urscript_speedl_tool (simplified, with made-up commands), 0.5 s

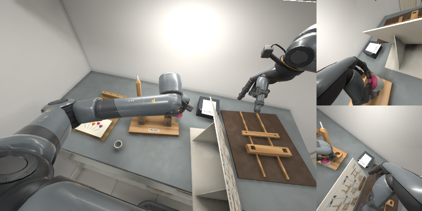R 320 349 318, -21 88 -42, 20 46 87, 70, tips 17 -13 122, 29 103 124, 6 44 75, -13 40 67. L 90 495 383, -15 98 -9, -64 -17 -75, 2, tips 15 -32 108, 25 -55 109, 6 -45 64, -14 -43 57. Base. Head 17 49. Camera 684, 0 75 66, 100 0 0

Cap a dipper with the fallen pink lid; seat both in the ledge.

right: speedl(in_tool([0.000, 0.000, 0.000, 0.00, 0.00, 0.00]), a=5)
right: rq_move(69)
right: set_thumb([0.000, 0.000, 0.000])
right: set_index([0.000, 0.000, 0.000])
right: set_middle([0.000, 0.000, 0.000])
right: set_ring([0.000, 0.000, 0.000])
left: speedl(in_tool([-0.075, -0.128, -0.070, -0.11, -0.18, -0.80]), a=5)
left: rq_move(255)
left: set_thumb([0.000, 0.002, 0.000])
left: set_index([0.000, -0.002, 0.000])
left: set_middle([0.000, 0.002, 0.006])
left: set_ring([0.000, 0.002, 0.005])
set_base([0.000, 0.000, 0.000])
set_head([0.00, 0.00])
